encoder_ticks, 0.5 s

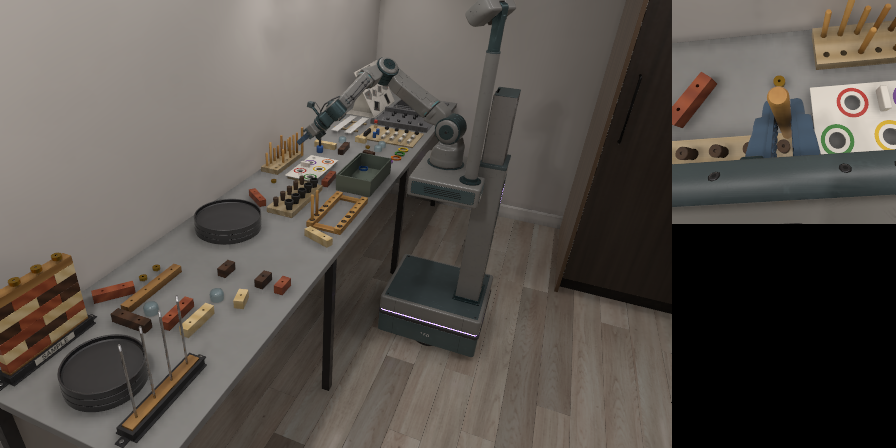R joints 8 55 72 99 -105 70 -82, 628 317 219, 71 -1 -70, -1 -100 0, 11. Torso joints 520. Base. Camera -290 2146 980, 33 -80 -50, -92 -39 3
2136,2679,2870,3180,854,2841,1115,11,520,0,0,2048

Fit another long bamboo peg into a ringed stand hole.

1967,2683,2865,3164,882,2948,1213,0,520,0,0,2048
